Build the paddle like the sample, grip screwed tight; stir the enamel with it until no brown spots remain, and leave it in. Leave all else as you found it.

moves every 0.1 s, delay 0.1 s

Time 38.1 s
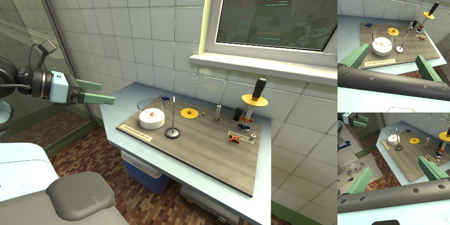C535 R556537274446539575580495560110e607584203 L455551345572546553561495421110e372581284

hold
B500499494
B500496480
B500491463
B499488448
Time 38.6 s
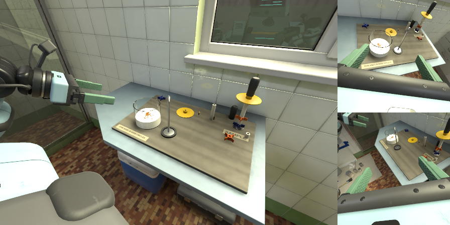C535 R556537274446539575580495560110e607584205 L455551345572546553561495421110e371581283

B499486440
B499486439
B499487445
B500490458
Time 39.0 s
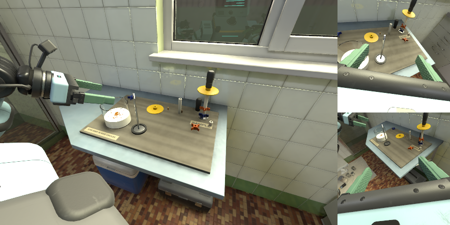C535 R556537274446539575580495560110e607584203 L455551345572546553561495421110e372581284

B500495476
hold
hold
hold
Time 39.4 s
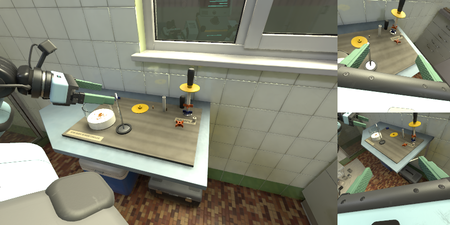C535 R556537274446539575580495560110e607584203 L455551345572546553561495421110e373581284

hold
hold
hold
L496501506499499501460
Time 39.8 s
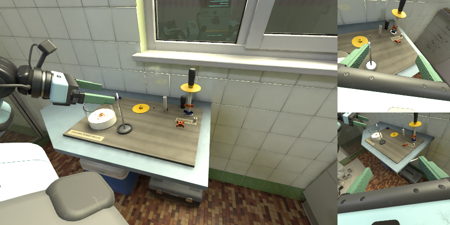C535 R556537274446539575580495560110e607584203 L455551345572546553561495421110e372581284

L491501513498497502460
L485503524497494503460
L480505534496491504472
L477507542495489506500
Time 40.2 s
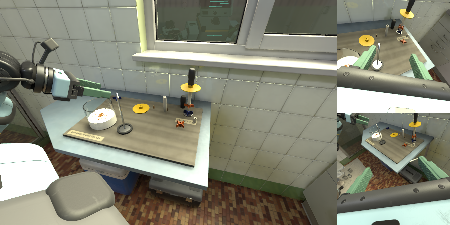C535 R556537274446539575580495560110e607584203 L450552353567550555566494425072e372579286

L476510546494487507500
L477512548493486507500
L479514548492486506500
L481516548492485506500
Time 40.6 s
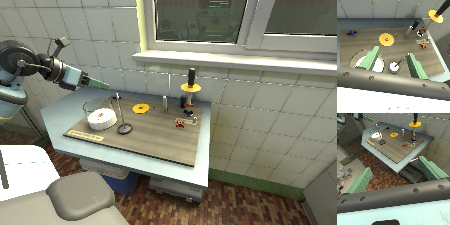C535 R556537274446539575580495560110e607584203 L440557373550561561580495440066e372571293

L483518547492485506500
L485519547491485505500
L487521547491485505500
L488522546491485505500
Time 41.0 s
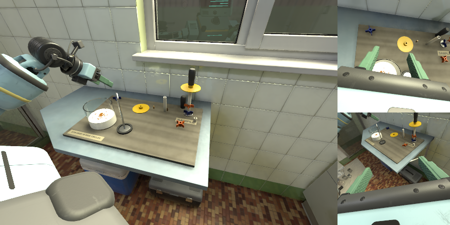C535 R556537274446539575580495560110e607584203 L432565394531573561591495459066e375560303

L489523545491485505500
L491525544490486504500
L493527544490486503500
L494528542491486503500
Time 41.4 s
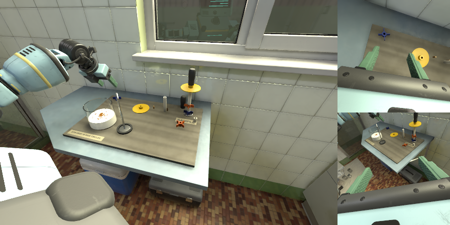C535 R556537274446539575580495560110e607584203 L428575413513583554598497480066e383546315

L495528539492487502500
L497527533493489501500e546488529
L498525528494491501500e545502524
L499523522495494501500
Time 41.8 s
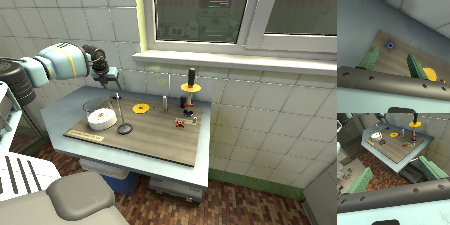C535 R556537274446539575580495560110e607584203 L425587429502589545600499498066e402536329

L499518516497496500500
L499511510499497500500
L500505504
hold
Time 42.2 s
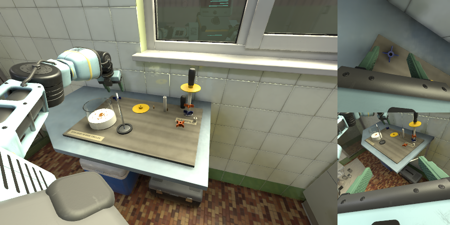C535 R556537274446539575580495560110e607584203 L425594435499591541600500504066e418539336

L500500501
hold
L500501500
hold
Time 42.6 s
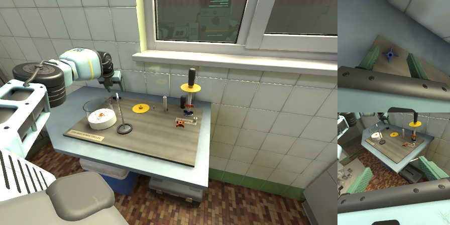C535 R556537274446539575580495560110e607584203 L425594435499591541600500504066e418539336

hold
L499504500
L498510500
L497517500499499500500
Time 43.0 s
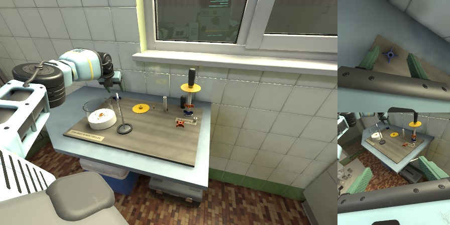C535 R556537274446539575580495560110e607584203 L424595435499591541600500504066e418540336

L497521499
L499518500
L499512500
L500506500
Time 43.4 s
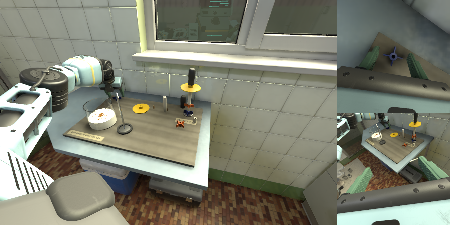C535 R556537274446539575580495560110e607584203 L423603435498592540600500505066e419543336

hold
hold
L500500500500500500480
hold
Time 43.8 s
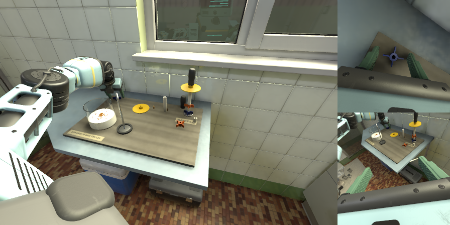C535 R556537274446539575580495560110e607584203 L423604435498591540600500505065e419544336

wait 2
L500500500500500500497
hold
L500499500
L501493499
L502484498500499500500
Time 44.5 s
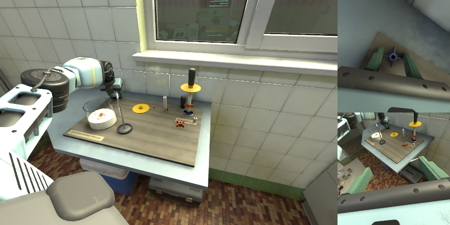C535 R556537274446539575580495560110e607584203 L423604435498591540600500505047e419544336

L505473492500498500500
L509465486500497500500
L512459479500496500500
L514457474500496500500e473485486
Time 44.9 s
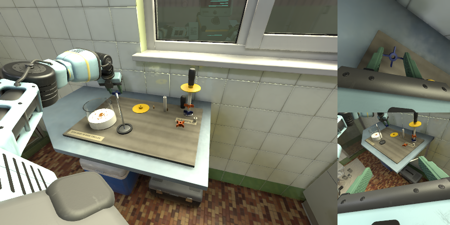C535 R556537274446539575580495560110e607584203 L426593432497591541600500507047e413537334

L514457471500495500500e476490487
L515459469499495500500e482491489
L517461466499495500500e485493490
L517464463499494501500e487496491
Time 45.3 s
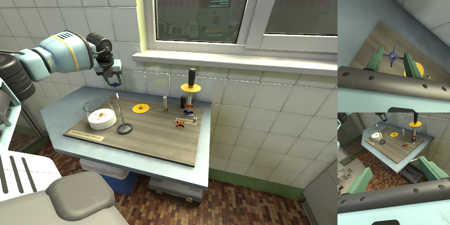C535 R556537274446539575580495560110e607584203 L432574420495591541599499514047e402531328

L517467460499493500500
L519470458499493500500
L519476455499493500500
L521482453499493500500
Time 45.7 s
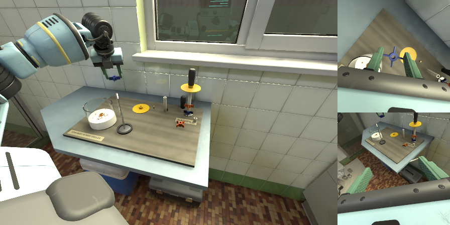C535 R556537274446539575580495560110e607584203 L440560403490591540597500524047e397530324

L522489451498493500500
L522495451498493500500
L521501454499493500500
L520506458499493500500
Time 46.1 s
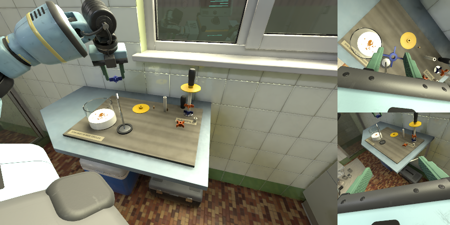C535 R556537274446539575580495560110e607584203 L449554382486591539594500534047e395529323

L515508468498495500500
L509507480498497500500
L505504490
hold
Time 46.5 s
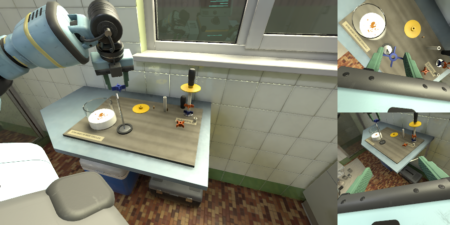C535 R556537274446539575580495560110e607584203 L455556368483591538591499542047e395528323

hold
hold
L499501501
L497501501501500501500
L496501501
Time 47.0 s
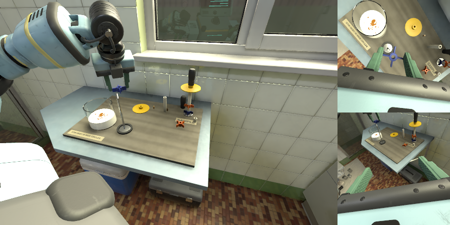C535 R556537274446539575580495560110e607584203 L456557367483591537591500542047e395528323

L496500501502500501500
L495501502
L495501502502500501500
L495501501
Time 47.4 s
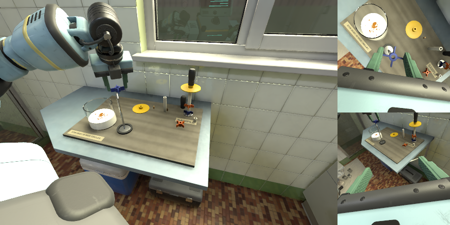C535 R556537274446539575580495560110e607584203 L454557368482590539591500542047e394529322

L496501501502500501500
L497503501
L498504501
L499505500
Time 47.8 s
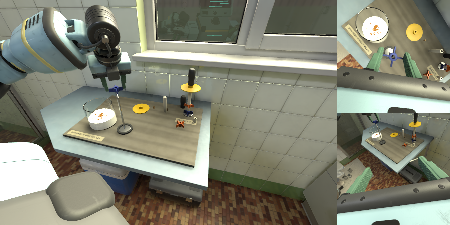C535 R556537274446539575580495560110e607584203 L452558368481589541591500542047e393531322

L500505500
L500505500
L500505500
L500506499
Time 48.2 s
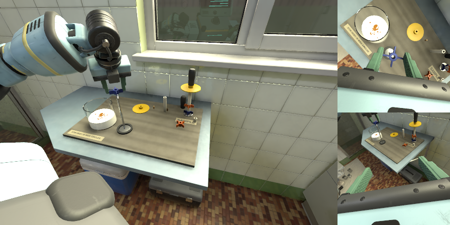C535 R556537274446539575580495560110e607584203 L452560369481589541591500542047e392532321

L500506499
L501505499
L501505499
L500505499
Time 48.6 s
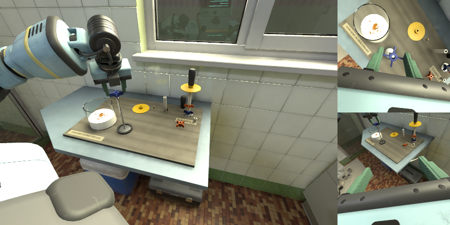C535 R556537274446539575580495560110e607584203 L452562368481589541591500542047e392532321

L500506500
L500506500
L500505500
L500503500
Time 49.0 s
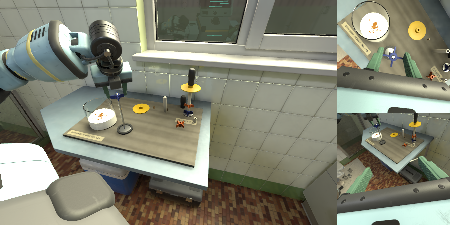C535 R556537274446539575580495560110e607584203 L452565368481589541591500542047e391534321

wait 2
L500500500
hold
L500503500499500500496
L499507501498500499509
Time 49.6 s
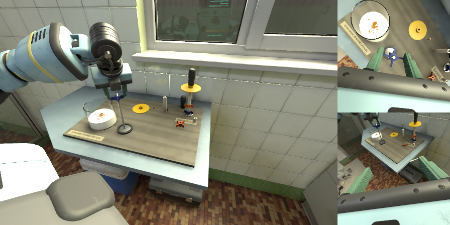C535 R556537274446539575580495560110e607584203 L452566368481589541591500542047e391534321

L499511502
L500513502501500500500
L500515501505500502500
L500516500509500504500
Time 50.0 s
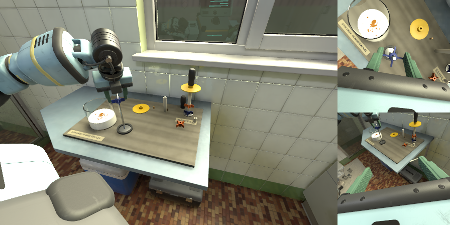C535 R556537274446539575580495560110e607584203 L452570369481590540591500542047e391535321

L499517500512499506500
L499517501513499506509e501507502
L500517501512500506500e502507503
L500516500511500505500
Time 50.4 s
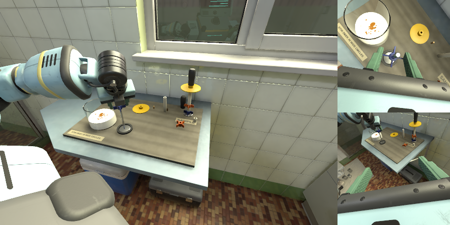C535 R556537274446539575580495560110e607584203 L452577369475580554591500542048e391538321

L501517500509500504500
L500522500
L500529500502500501500
L500535501
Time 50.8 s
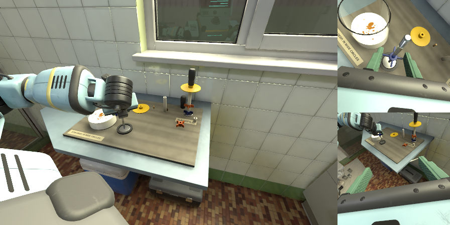C535 R556537274446539575580495560110e607584203 L452586369470571564591500542048e392540323

L500533501
L500524500
L500514500
hold
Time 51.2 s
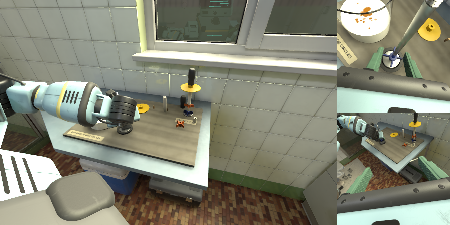C535 R556537274446539575580495560110e607584203 L452598368470570564591500542047e394540324

hold
hold
hold
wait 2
L500499501
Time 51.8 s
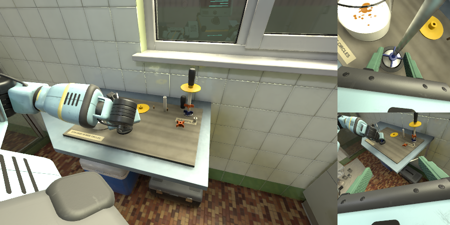C535 R556537274446539575580495560110e607584203 L452599368470571564591500542047e394540324

hold
hold
hold
L500502500
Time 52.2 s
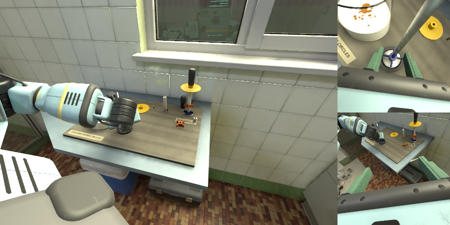C535 R556537274446539575580495560110e607584203 L452599369470571564591500542047e394540324

L500504498
L500506499
L500506499500500500518
hold
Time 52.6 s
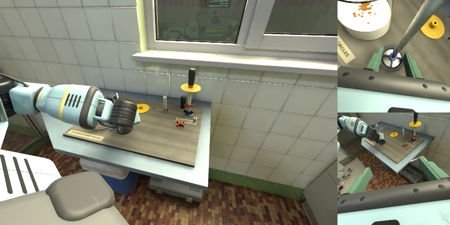C535 R556537274446539575580495560110e607584203 L452601368470571564591500542047e394540324

hold
hold
hold
L502495496
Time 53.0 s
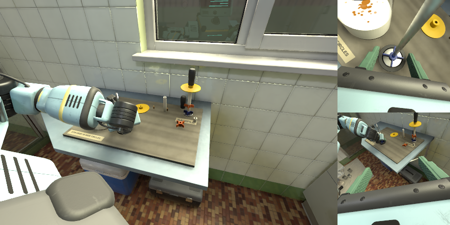C535 R556537274446539575580495560110e607584203 L452601368470571564591500542065e395540324

L505489491
L508482486
L512477483500502500497
L517480485499505500496
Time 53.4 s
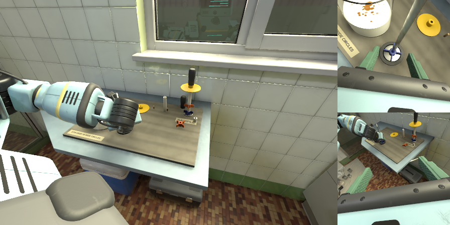C535 R556537274446539575580495560110e607584203 L455594362471571565591500541065e396538325

L522486491500507500500
L534490498500511501497e523487512
L546491503500515500500
L552494507500516500497
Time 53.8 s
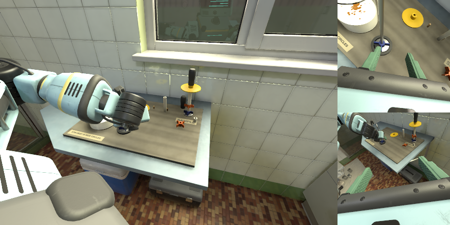C535 R556537274446539575580495560110e607584203 L467590361479571568596500529058e402534328

L554497511500516500500
L554500515500516500497
L554502517500515499500
L553504518500515499497
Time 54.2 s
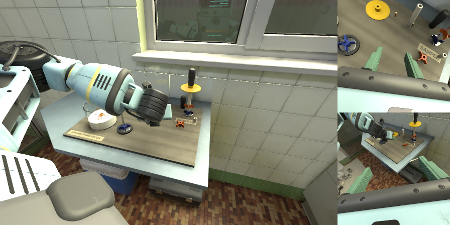C535 R556537274446539575580495560110e607584203 L490589366496571571600501506052e417527334

L553504518500515499500
L552505518500515500497e531502506
L551505518500515500500
L548505517500515499497
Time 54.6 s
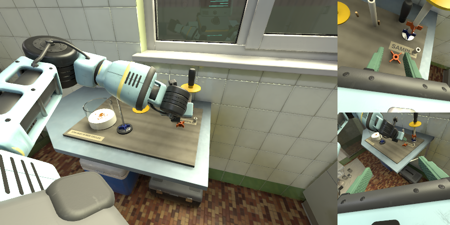C535 R556537274446539575580495560110e607584203 L513591374511571570599501484046e433525337

L544504515500514499500
L533503511500510499497
L521501507500507499500
L509501504500504500497
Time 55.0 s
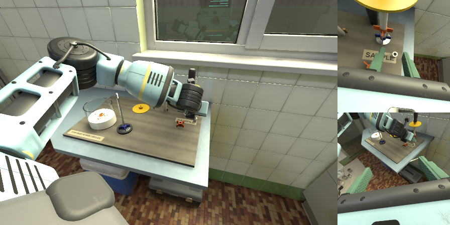C535 R556537274446539575580495560110e607584203 L531593379524571566594500465040e445526338

hold
hold
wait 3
L499500500
hold
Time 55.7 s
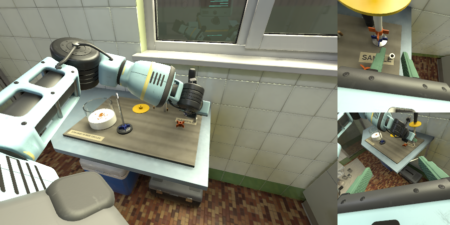C535 R556537274446539575580495560110e607584203 L531593380525571566593500464037e446526338

hold
hold
L500505500
L501511502
L502518504
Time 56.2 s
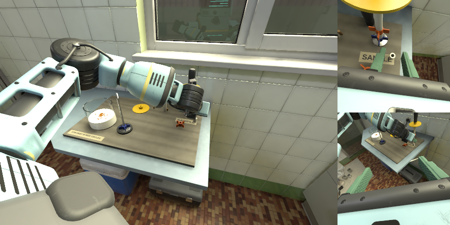C535 R556537274446539575580495560110e607584203 L531594380525571566593500464037e446527338

L502522504
L502519504
L501513503
L501506502
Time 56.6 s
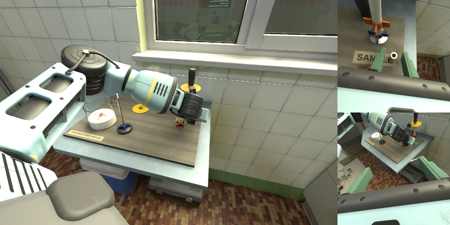C535 R556537274446539575580495560110e607584203 L532602382525571566593500464037e448530338

hold
hold
L500500500501500500476
hold
L500500499500500500500
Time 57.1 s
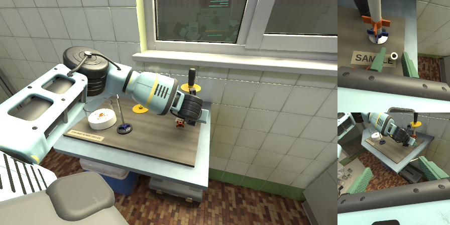C535 R556537274446539575580495560110e607584203 L532603382525571566593500464026e449531339

hold
L500498500
L499493500
L498486500
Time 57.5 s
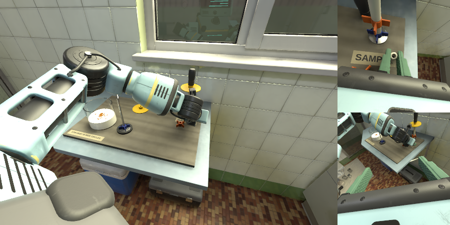C535 R556537274446539575580495560110e607584203 L532603382525571566593500464014e448531338

L493479498
L486474496e480489498
L475470493e468489497
L466468491e459489495
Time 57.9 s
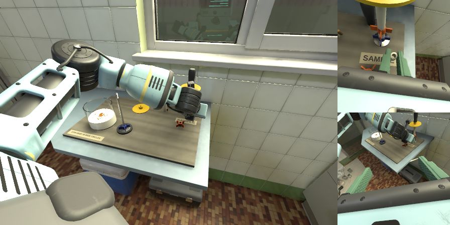C535 R556537274446539575580495560110e607584203 L529594381525571566593500464014e444527338

L461468490
L458472489
L456475489
L454477489
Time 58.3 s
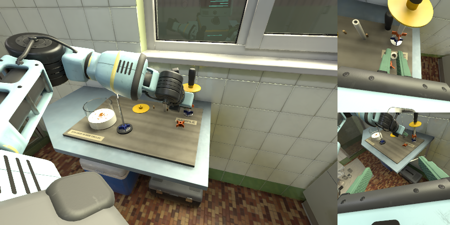C535 R556537274446539575580495560110e607584203 L513581376525571566593500464014e424523335

L453479489
L453479490
L453479490
L453480489
